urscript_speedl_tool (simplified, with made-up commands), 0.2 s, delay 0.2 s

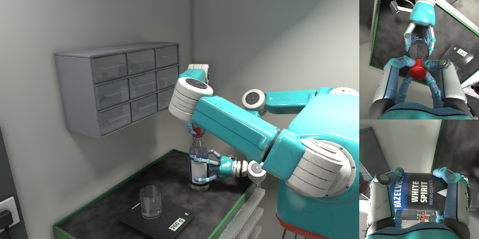R 66 541 989, -96 0 29, -20 72 -66, 92, tips 0 -48 125, 45 0 123, 0 58 126, -55 0 126. L 60 400 985, 0 100 -1, 62 -1 -78, 27, tips 0 17 121, 20 0 121, 0 -23 122, -20 0 122. Camera 639, -1 34 94, 100 2 0

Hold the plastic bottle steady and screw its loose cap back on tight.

right: speedl(in_tool([0.005, 0.006, -0.004, 0.00, 0.00, 0.00]), a=5)
right: rq_move(79)
right: set_thumb([-0.005, -0.060, 0.000])
right: set_index([0.150, 0.005, 0.034])
right: set_middle([-0.025, 0.120, -0.005])
right: set_ring([-0.115, 0.005, 0.005])
left: speedl(in_tool([0.000, 0.000, 0.000, 0.00, 0.00, 0.00]), a=5)
left: rq_move(230)
left: set_thumb([0.000, 0.115, 0.071])
left: set_index([0.185, 0.010, 0.150])
left: set_middle([0.000, -0.200, 0.160])
left: set_ring([-0.185, 0.010, 0.140])
